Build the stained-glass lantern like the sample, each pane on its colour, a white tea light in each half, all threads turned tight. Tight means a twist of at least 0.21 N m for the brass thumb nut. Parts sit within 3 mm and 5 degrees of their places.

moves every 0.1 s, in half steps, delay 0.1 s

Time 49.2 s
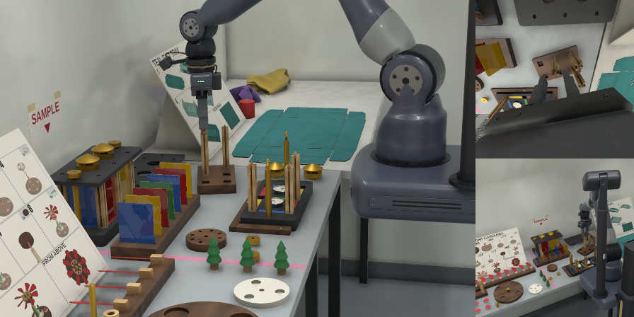C517 R472617701500600499495501600034e533506674

hold
hold
R500510500
R500524500
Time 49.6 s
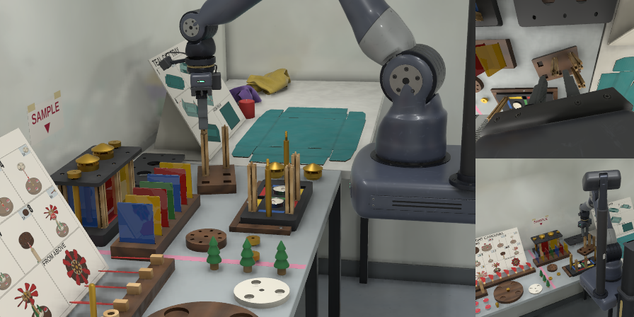C517 R472617701500600500495500600034e533506674

R502536499
R503540501
R503536501
R502528499
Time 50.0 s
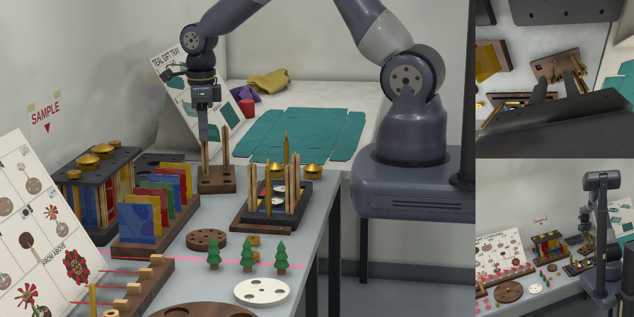C517 R472625701500600500495500600034e530509676

R502514499
R502504499
hold
R502498499500500500467
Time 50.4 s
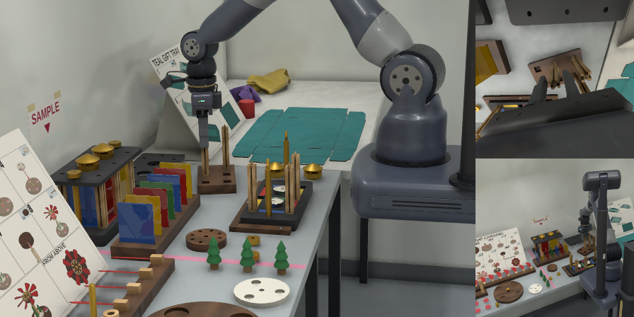C517 R472628701500600500495500600034e528511676

hold
hold
hold
hold
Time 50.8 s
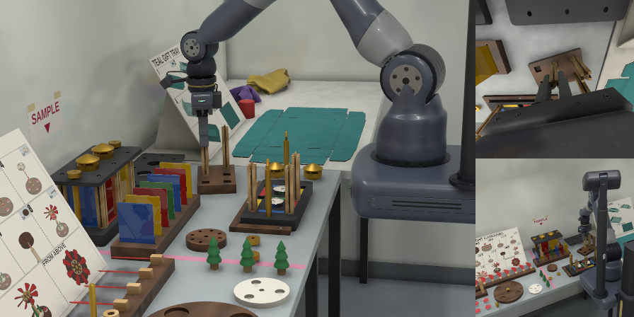C517 R472628701500600500495500600016e528511676

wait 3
R501482502
R501464502
R502452499
R506450498
